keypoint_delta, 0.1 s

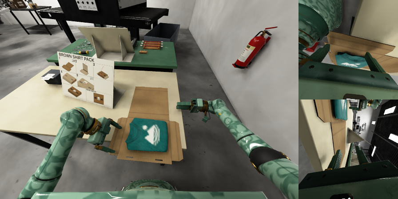R 178 479 369, -98 13 13, -16 -95 -26, 44. L -170 510 184, 53 85 -5, 9 1 100, 109. Base. Head 0 49. Camera 1345, 0 75 66, 100 0 0

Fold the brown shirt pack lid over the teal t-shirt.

R498501501500499499500499499 L498518498499500503501502502 B500500500
